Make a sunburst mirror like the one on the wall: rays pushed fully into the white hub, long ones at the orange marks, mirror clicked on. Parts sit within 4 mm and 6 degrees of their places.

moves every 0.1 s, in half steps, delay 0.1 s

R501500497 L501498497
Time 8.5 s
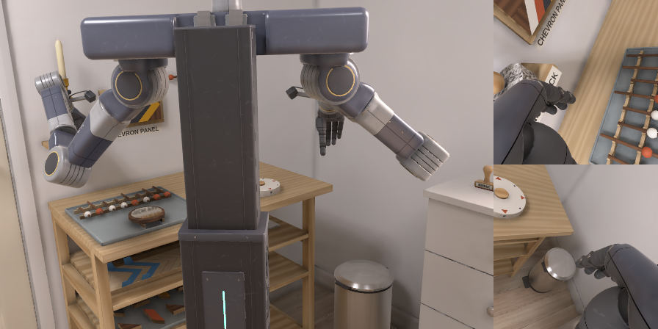C517 R555591589499600500519500598096t515488623i521606624m504606625r487607622l472604602e602581519 L369591615500600500490500401096t515512623i521394624m504394625r487393622l472396602e388585532

Lm500502500
Li498500500m500519499r500511501l500502501
Li496500500m500544485r500542494l502524507
Li495500500m502554462r502563467l506554496
Lm502539457r503549448l507560468
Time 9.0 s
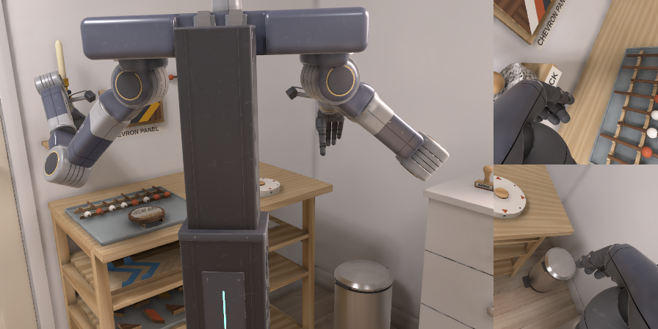C517 R555591589499600500519500598096t515488623i521606624m504606625r487607622l472604602e602581519 L369591615500600500490500401085t515512623i518395624m504429616r487425619l473412608e388585532

Li498500500m502516470l505537455
Ll501510466
Lm500501494l500500486
Lm500500496r500500498l500498495
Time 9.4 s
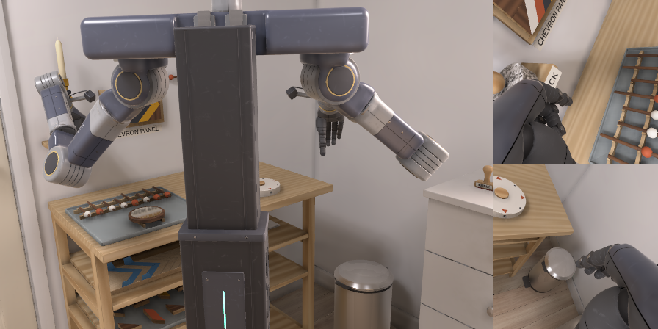C517 R555591589499600500519500598096t515488623i521606624m504606625r487607622l472604602e602581519 L369591615500600500490500401072t515512623i515395624m506456578r490460571l479462564e388585532

Lm500500497r500500496l500499497
R504504499497498499500
R508510502492494498500
R514518503486492497500
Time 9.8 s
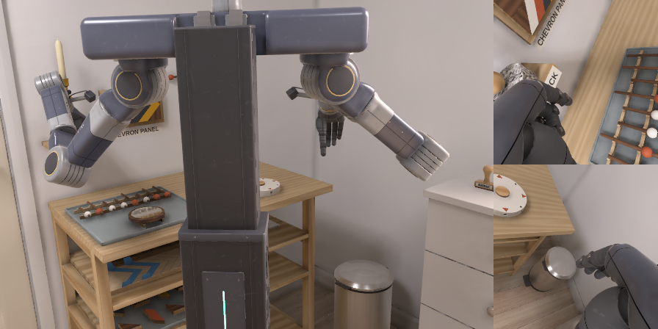C517 R555592589499600498518502598096t515488623i521606624m504606625r487607622l472604602e602581519 L369591615500600500490500401072t515512623i515394624m506456575r490460567l478461560e388585532

R517524503482490498500
R521528503477486498500
R525528505474482500500
R529528505471480503500
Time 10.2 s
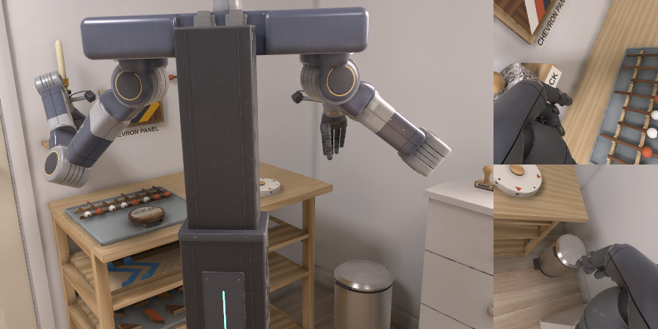C517 R559597589502599483509517598096t515488623i521606624m504606625r487607622l472604602e603579521 L369591615500600500490500401072t515512623i515394624m506456575r490460567l478461560e388585532

R532528505471478507500
R533524507472474511500e513478513
R534516509473474518500e515472516
R537508512477474523500e514472517
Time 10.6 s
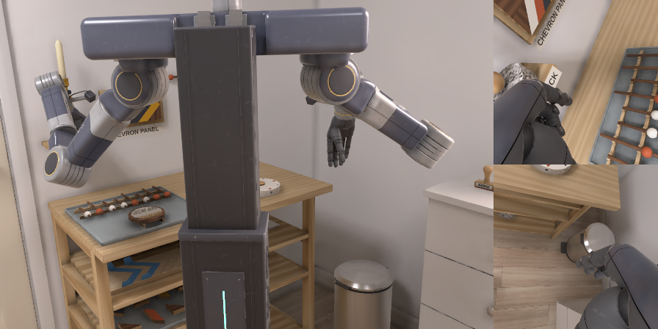C517 R566603590501592461489539592096t515488623i521606624m504606625r487607622l472604602e606575524 L369591615500600500490500401072t515512623i515394624m506456575r490460567l478461560e388585532

R536500515481474526500e511474517
R534492519488474532500e509474518
R534484523495474537500e509474518
R536474526504476538500e511472517
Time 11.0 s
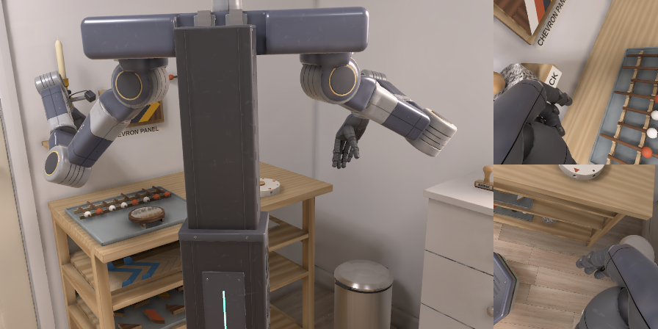C517 R573602594490585449462544581096t515488623i521606624m504606625r487607622l472604602e608569527 L369591615500600500490500401072t515512623i515394624m506456575r490460567l478461560e388585532

R537466531510480541500e509470518
R537460535517484541500e507472517
R538454540525488538500e507472517
R539450541531492537500e507474517
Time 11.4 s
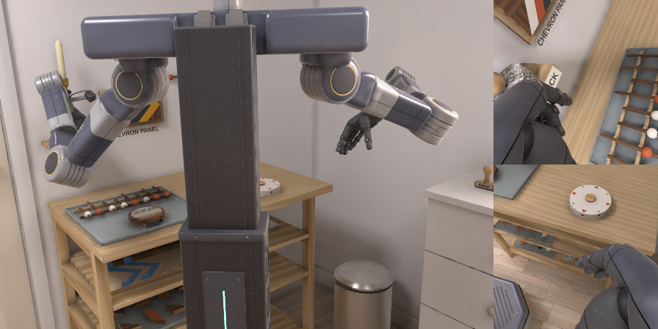C517 R581594602471584454440521577096t515488623i521606624m504606625r487607622l472604602e610563531 L369591615500600500490500401072t515512623i515394624m506456575r490460567l478461560e388585532

R541448540534494533500e504476517
R541450538536498529500e504476514
R541450533535500525500e503478512
R539454530534502519500e502482513
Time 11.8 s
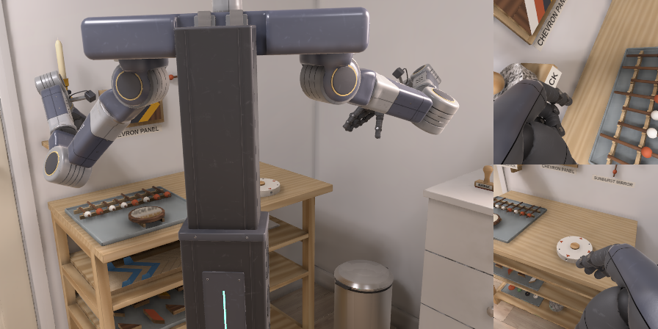C517 R589583612451584475436485576096t515488623i521606624m504606625r487607622l472604602e612557534 L369591615500600500490500401072t515512623i515394624m506456575r490460567l478461560e388585532

R534458526530504516500e500484512
R530464521525504512500e498486508
R524472515520504508500e498490508
R515480509513504506500e499494506
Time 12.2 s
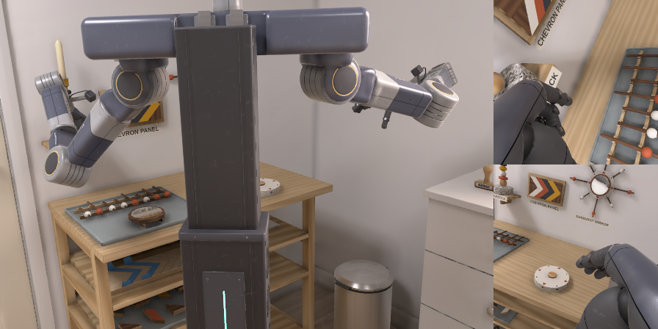C517 R596574619442581494441463572096t515488623i521606624m504606625r487607622l472604602e612553536 L369591615500600500490500401072t515512623i515394624m506456575r490460567l478461560e388585532

R508490505508502502500e499496503
R502496499
hold
hold
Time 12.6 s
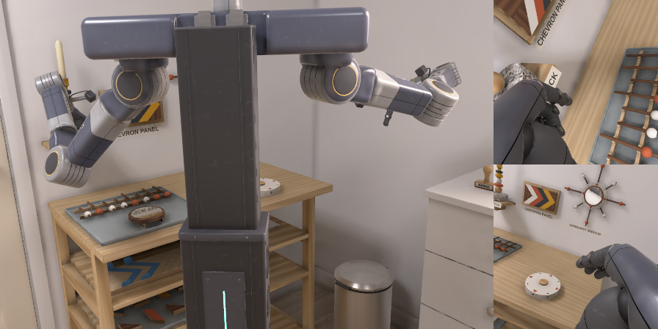C517 R598572620440580499443458570096t515488623i521606624m504606625r487607622l472604602e612553537 L369591615500600500490500401072t515512623i515394624m506456575r490460567l478461560e388585532

R501500497
hold
Lt500495501i500504501
L501498497t500488501i500511501
L501496497t500487501i500512501
Lt500489498i500513494
Lt500490492i500513487
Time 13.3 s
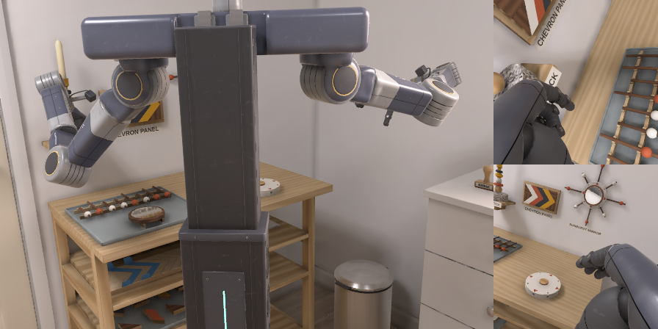C517 R598573620440580499443458570096t515488623i521606624m504606625r487607622l472604602e612553537 L369591615500600500490500401055t515501624i515405625m506456575r490460567l478461560e388585532

Lt500487484i500513483
L499498498t501490485i501511489
Lt501489490i501510495
Lt501489496i501510499 B502498502
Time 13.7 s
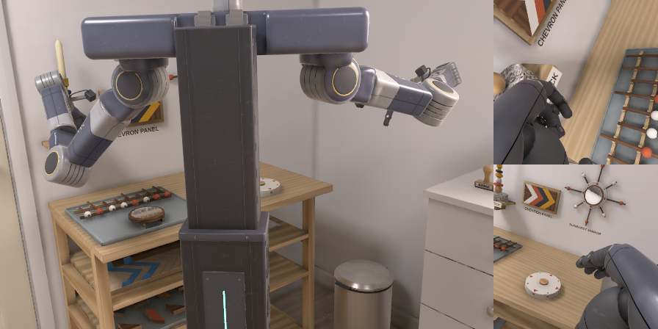C517 R598573620440580499443458570096t515488623i521606624m504606625r487607622l472604602e612553537 L369591615500600500490500401031t516486610i516423608m506456575r490460567l478461560e388585532

Lt501490499i502512500 B506492508
Lt501491500i501505500 B513484516
Li501505500 B520476524
Lt500495500i500502500 B526469532
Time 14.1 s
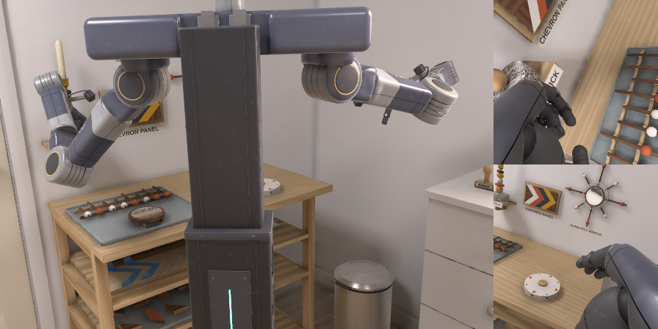C517 R597572625441581498441458569096t515488623i521606624m504606625r487607622l472604602e615553542 L368591613500600500492500400013t517474607i518436608m506456574r490460567l478461560e390585532

Lt499503499i500504499r500499499l501500499 B531462539
Lt501494496i502511495m500500497r500500497l501500497 B536457544
Lt500498500i500501500m500501500r499500500l501500500 B539454547
Lt501493498i501505498m500500499r500500499l500500499 B542452550
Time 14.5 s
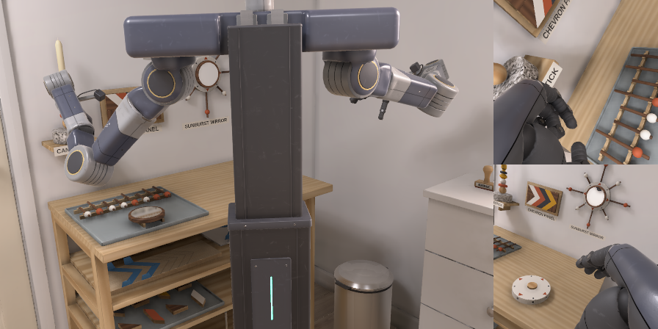C517 R600573649441580491433458562096t515488623i521606624m504606625r487607622l472604602e625552568 L374591611500600500504500400007t517470606i519441606m506456573r490460565l479461559e404585533

Lt500501502i499494503m500500502r500500501l500500501 B543451552
Lt500502501 B543451552
Li499495502m500500501l500500501 B541452550
B539455547
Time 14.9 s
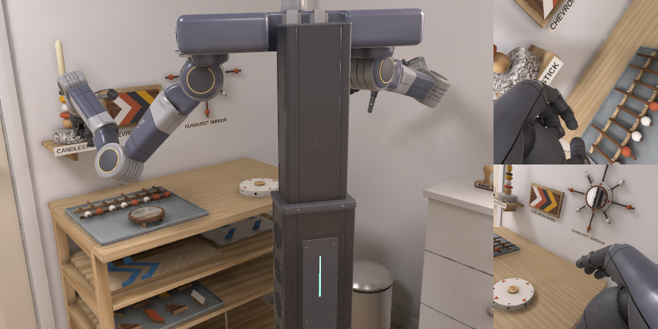C517 R597573681443580482424458550096t515488623i521606624m504606625r487607622l472604602e635552606 L380591609500600500519500402004t518467606i519439608m506457574r490460566l479461559e422585536

B535459543
B530464538
B525470531
B519478523
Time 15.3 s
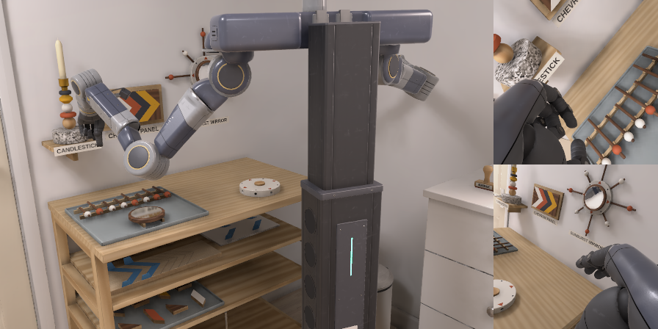C517 R591573709446580474418458540096t515488623i521606624m504606625r487607622l472604602e639553638 L385590607500600500532500405006t518468606i518438608m506457574r490460566l479461559e436585540

B512486515
B505493507
hold
hold
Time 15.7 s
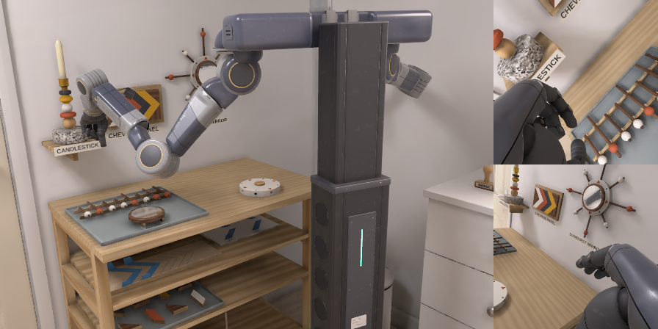C517 R587573719448580471416458536096t515488623i521606624m504606625r487607622l472604602e639553650 L387591607500600500537500407006t518468606i518438608m506457574r490460566l479461559e442585542

hold
hold
hold
hold
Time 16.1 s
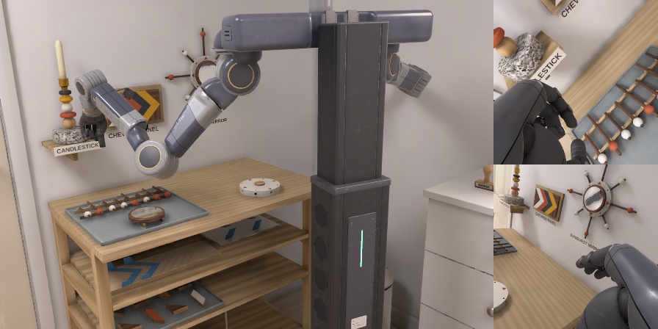C517 R587572717448580472416458536096t515488623i521606624m504606625r487607622l472604602e639553650 L387591606500600500537500407006t518468606i518438608m506457574r490460566l479461559e442585542

hold
hold
hold
hold
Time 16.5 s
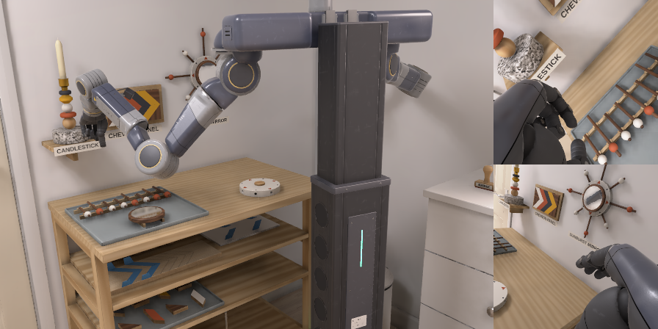C517 R587573718448580472416458536096t515488623i521606624m504606625r487607622l472604602e639553650 L387591607500600500537500407006t518468606i518438608m506457574r490460566l479461559e442585542

R502506499 L500506500
R501516497e497516502 L502516499e498516501
R501530497e498532501 L502530499e498532501
R501542497e497542502 L501542497e498542501
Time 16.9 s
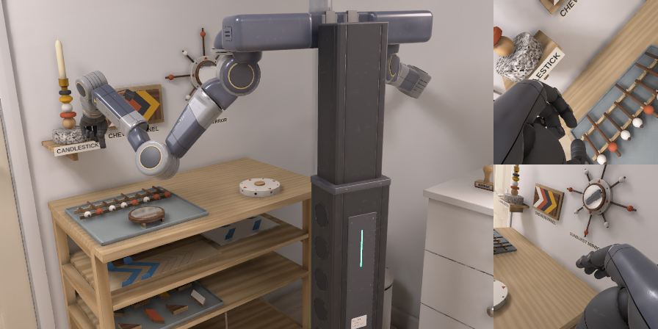C517 R587574718448580472416458536096t515488623i521606624m504606625r487607622l472604602e639554650 L387592607500600500537500407006t518468606i518438608m506457574r490460566l479461559e442586542

R499550498e497544502 L501550497e504546502
R499546498e497542502 L501546497e503544501
R501538497e497540502 L502538499e498540501
R502538496e497540502 L502540499e498540501
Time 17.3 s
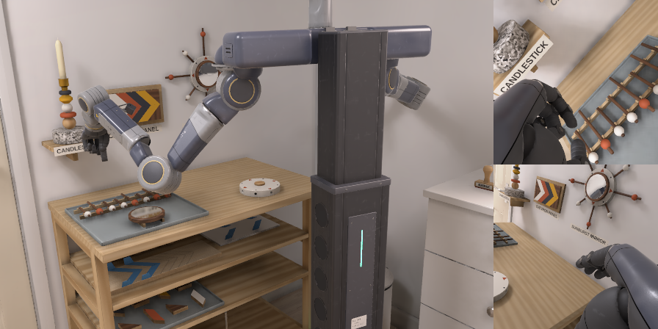C517 R587585718448580472416458536096t515488623i521606624m504606625r487607622l472604602e639564650 L387603607500600500537500407006t518468606i518438608m506457574r490460566l479461559e443596542

R501540497e497540502 L501542497e499540503
R502538499e497538502 L501540497e498540501
R501538497e497540502 L502538499e498540501
R501538497e497540502 L502538499e498538501
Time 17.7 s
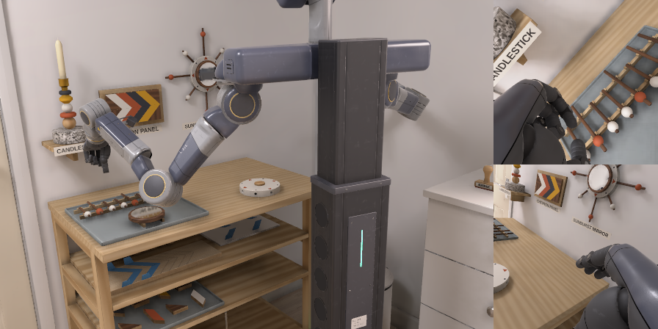C517 R587594718448580472417458536096t515488623i521606624m504606625r487607622l472604602e638573650 L387612607500600500537500407006t518468606i518438608m506457574r490460566l479461559e443605542

R501536497e498536501 L501536497e498536501
R501534497e499534503 L501534497e497536502
R501530497e499534503 L499530498e494534502
R501520497e499528503 L500520500e491528501
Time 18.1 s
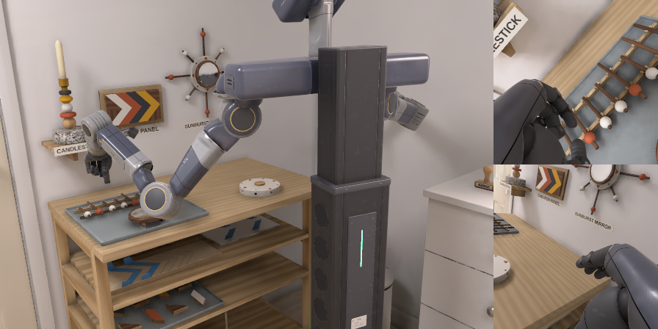C517 R587602718448580472416458536096t515488623i521606624m504606625r487607622l472604602e639581650 L387620607500600500537500407006t518468606i518438608m506457574r490460566l479461559e443614542

hold
R502500499
hold
hold
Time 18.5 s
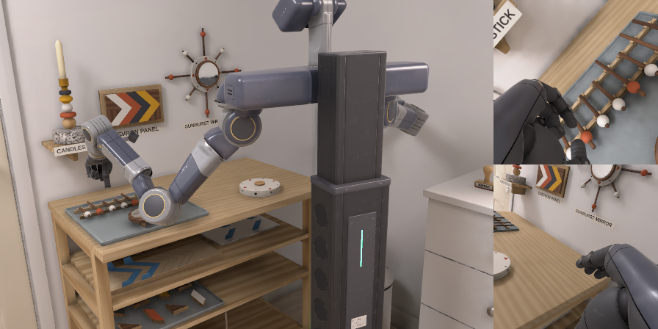C517 R587605718448580472416458536096t515488623i521606624m504606625r487607622l472604602e639585650 L387623607500600500537500407006t518468606i518438608m506457574r490460566l479461559e441617542

L501502497
hold
L502500503499506503500
L508500519499518506500e491490501
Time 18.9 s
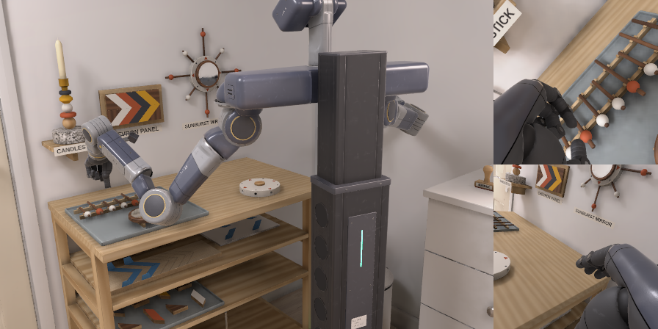C517 R587605718448580472416458536096t515488623i521606624m504606625r487607622l472604602e639585650 L387623607500600500537500407006t518468606i518438608m506457574r490460566l479461559e442617542

L514500536498534508500e481480500
L520502549498550511500e474472500
L526504557498562516500e469464501
L530508564500570519500e468456502
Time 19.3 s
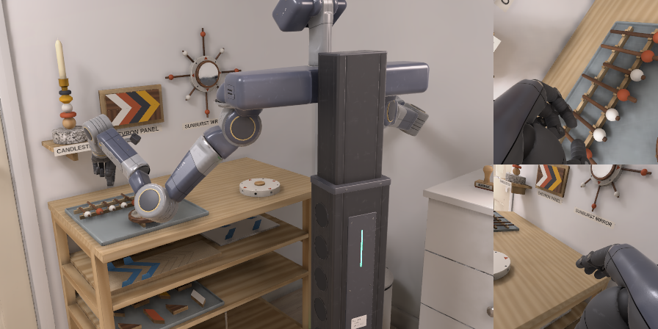C517 R587605718448580472416458536096t515488623i521606624m504606625r487607622l472604602e639585650 L389624614494600499513500401006t518468606i518438608m506457574r490460566l479461559e438613542

L533512562500572519500e464448504
L532514556502572518500e464444504
L525516548507568517500e466442506
L517516541508560516500e469442508
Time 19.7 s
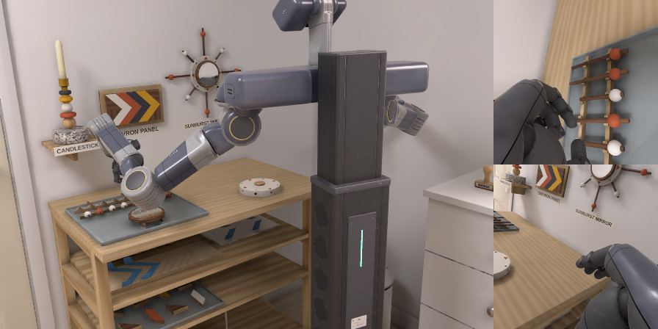C517 R587605718448580472416458536096t515488623i521606624m504606625r487607622l472604602e639585650 L396626628481598505460497408006t518468606i518438608m506457574r490460566l479461559e430602543

L511514531507552514500e474444508
L503510522509542513500e479450509
R501498497 L498508516508532512500e484458508
L495506510507524510500e488466508
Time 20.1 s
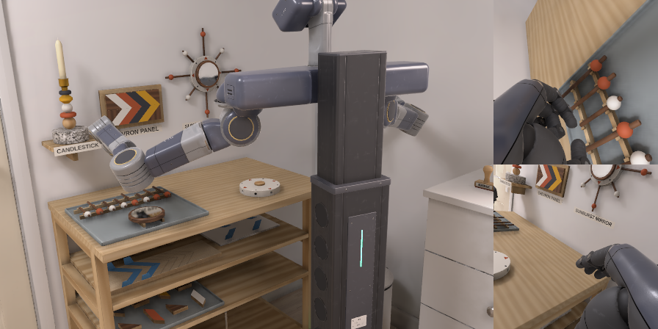C517 R587605718448580472416458536096t515488623i521606624m504606625r487607622l472604602e639585650 L398629637474595520428495431006t518468606i518438608m506457574r490460566l479461559e425590544

L496502505504514507500e493480507
L498498501502506503500
L499500498
hold
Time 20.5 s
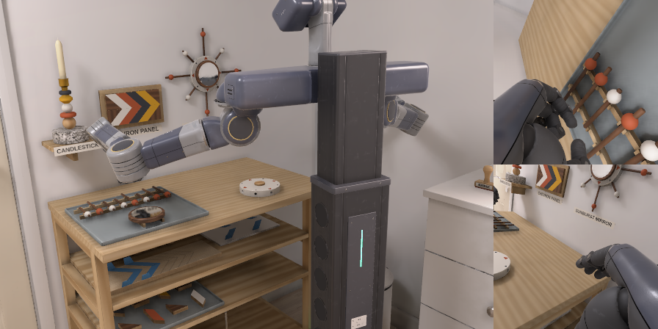C517 R587605718448580472416458536096t515488623i521606624m504606625r487607622l472604602e639585650 L397630639472593526420493440006t518468606i518438608m506457574r490460566l479461559e423585545

hold
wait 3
L503498498
hold
hold
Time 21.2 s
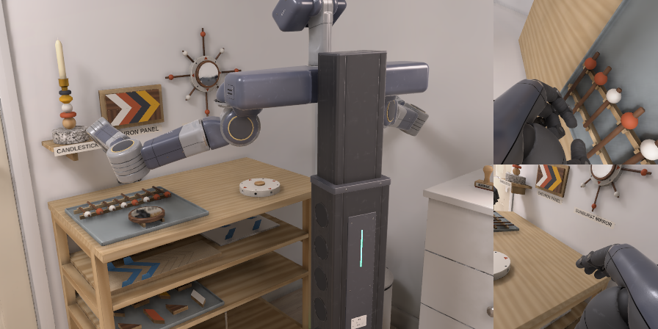C517 R587605718448580472416458536096t515488623i521606624m504606625r487607622l472604602e639585650 L397630638472593526420493440006t518468606i518438608m506457574r490460566l479461559e423585545

L501498497
hold
Lt500498500i500501500
L501504497t500497499i500503499m500500499
L499510498t500498500i500502500m500499500
L498524501t500499499i500502499m500500499
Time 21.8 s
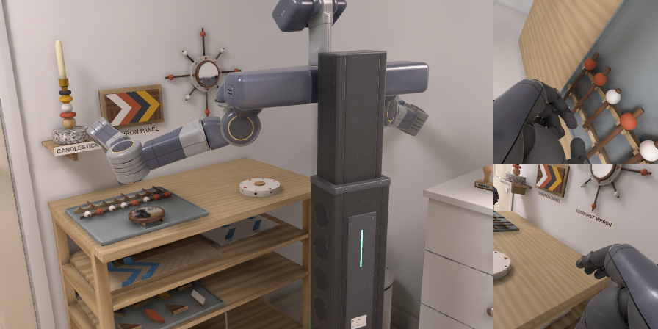C517 R587605718448580472416458536096t515488623i521606624m504606625r487607622l472604602e639585650 L397631638472593526420493440003t518466606i518439608m506457574r490460566l479461559e423585545

L497536502t500500501i500501500m500500501e504516509
L497544502t500499500i500503499m500501500e504516509
L497546502t500496498i501505498m500500497r500499498l500500498e505518511
L497544502t499500500i500499500m500499500r500499500l501500500e506520513
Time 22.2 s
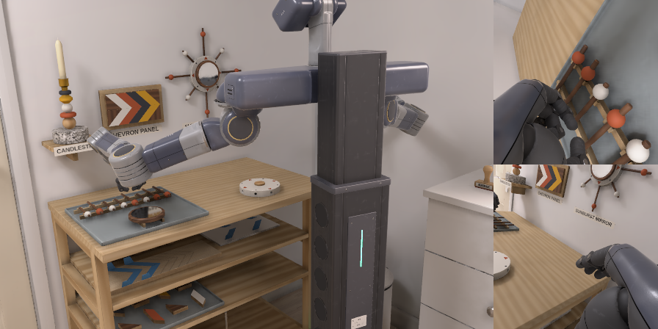C517 R587605718448580472416458536096t515488623i521606624m504606625r487607622l472604602e639585650 L396639639472593526420493440001t518465606i518441607m506457574r490460566l479461559e424589546

L497540502502500499500t500498501i500503501m500499501r500500501l500500501e504518514
L498528501t500498501i500503501
L500516500t500497500m500500501
Lt500499500i500502500
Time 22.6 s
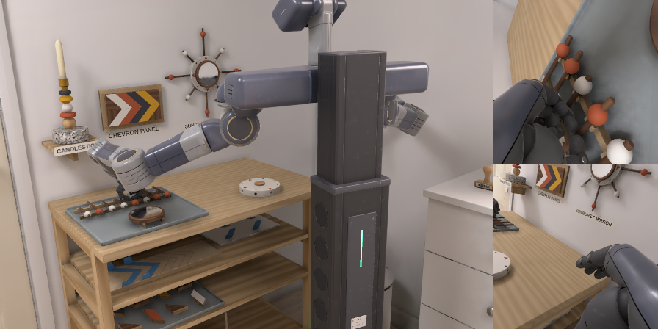C517 R587605718448580472416458536096t515488623i521606624m504606625r487607622l472604602e639585650 L395647640473593526420494440000t517463606i519444608m506456574r490460566l478461560e425592548

Lt501499499i501502499r500500499l501500499
Lt501496497i501505497m500500497r500500497l501500497
Lt501494496i501507496
Lm500500497r500500497l501500497
Lt501493497m500500497r500500497
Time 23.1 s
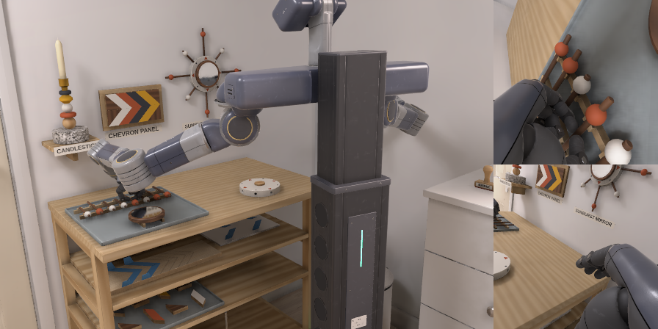C517 R587605718448580472416458536096t515488623i521606624m504606625r487607622l472604602e639585650 L395647640473593526420494440000t517464606i519445608m506456571r490460563l479461557e425593548

Lt501495498i501504498m500500497r500500497l501500498
Lt501497499i501503499m500500497r500500497l500500498
L501492497m500500497l500500498
L501484497r500499498l500499499
L499466498m500499498l500499499
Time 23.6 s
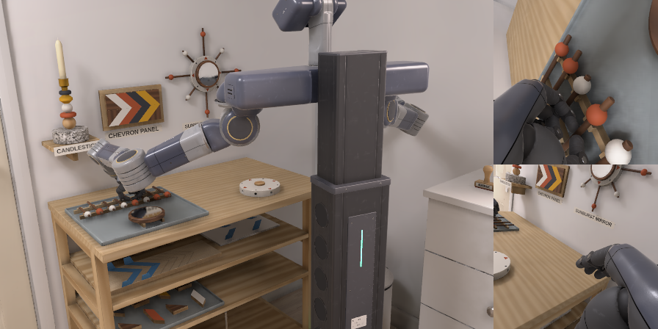C517 R587605718448580472416458536096t515488623i521606624m504606625r487607622l472604602e639585650 L395647640473593526420494440000t518463606i519445608m506456567r490460560l479461554e425593548

L502454499i500504498
L502462499t500496498r499499499l500499499
L502476499
hold
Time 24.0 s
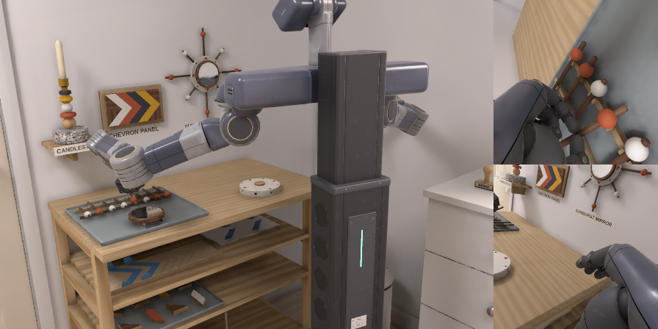C517 R587605718448580472416458536096t515488623i521606624m504606625r487607622l472604602e639585650 L395639640473593526420493440000t518463606i519445608m506455565r490459558l479459553e424590547

L500496500
hold
L501498497
Li501504498r500499500
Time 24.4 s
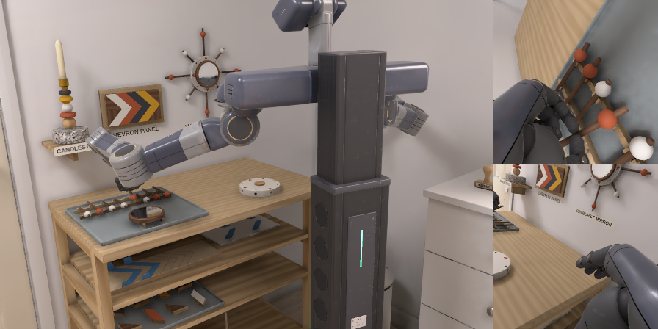C517 R587605718448580472416458536096t515488623i521606624m504606625r487607622l472604602e639585650 L395638640473593526420494440000t518463606i519445608m507455565r490459558l478459553e424589548

L501502497t501494498i501506497m500500499r500499499l500500499
L502508499t501494497m500500498
L502518499r500499498e501504504
L502528499l500499499e500506507
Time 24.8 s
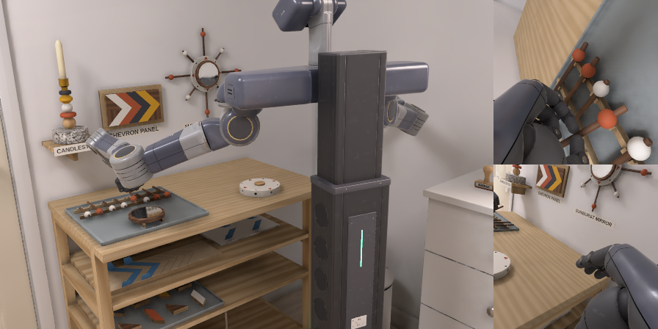C517 R587605718448580472416458536096t515488623i521606624m504606625r487607622l472604602e639585650 L395639640473593526420494440000t518463606i519445608m507455564r490458557l478459552e424590547

L501532497t500493497
L502530499
L500520500
L500512500
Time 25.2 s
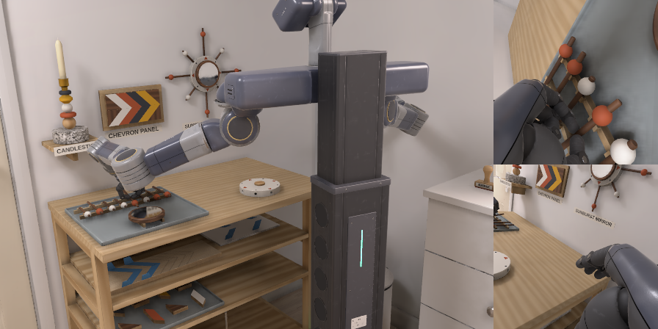C517 R587605718448580472416458536096t515488623i521606624m504606625r487607622l472604602e639585650 L395646640473593526420494440000t518463606i519445608m507455563r490457556l478458551e425592548

L501506497
hold
hold
hold
L501492497
